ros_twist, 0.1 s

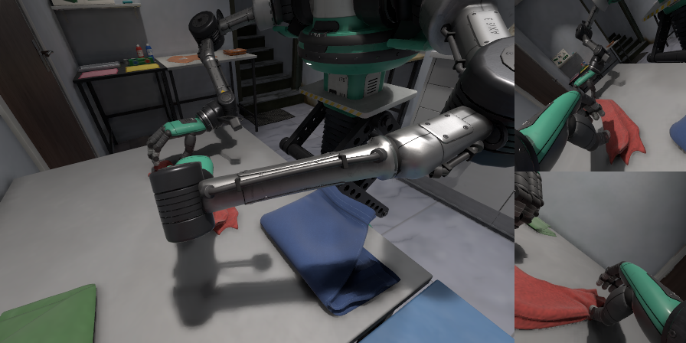R 534 -51 176, 57 6 -82, 81 8 57, 40, tips 15 19 124, 21 74 125, 4 74 125, -13 75 122, -27 77 110. L 485 158 197, -8 -38 -92, 19 90 -39, 28, tips 15 -25 124, 21 -68 125, 4 -69 125, -13 -69 122, -27 -71 110. Base. Camera 540 515 487, -34 -75 -57, -89 45 -5

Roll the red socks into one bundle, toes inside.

right_twist: {linear: {x: -0.005, y: 0.000, z: 0.017}, angular: {x: 0.00, y: 0.00, z: 0.00}}
right_gripper: {position: 0.053}
right_thumb: {thumb_x: 0.000, thumb_y: 0.000, thumb_z: 0.000}
right_index: {index_x: 0.000, index_y: 0.000, index_z: 0.000}
right_middle: {middle_x: 0.000, middle_y: 0.000, middle_z: 0.000}
right_ring: {ring_x: 0.000, ring_y: 0.000, ring_z: 0.000}
right_little: {little_x: 0.000, little_y: 0.000, little_z: 0.000}
left_twist: {linear: {x: -0.005, y: -0.010, z: -0.004}, angular: {x: 0.21, y: -0.06, z: 0.09}}
left_gripper: {position: 0.037}
left_thumb: {thumb_x: 0.000, thumb_y: 0.000, thumb_z: 0.000}
left_index: {index_x: 0.000, index_y: 0.000, index_z: 0.000}
left_middle: {middle_x: 0.000, middle_y: 0.000, middle_z: 0.000}
left_ring: {ring_x: 0.000, ring_y: 0.000, ring_z: 0.000}
left_little: {little_x: 0.000, little_y: 0.000, little_z: 0.000}
cmd_vel: {linear: {x: 0.000, y: 0.000}, angular: {z: 0.00}}
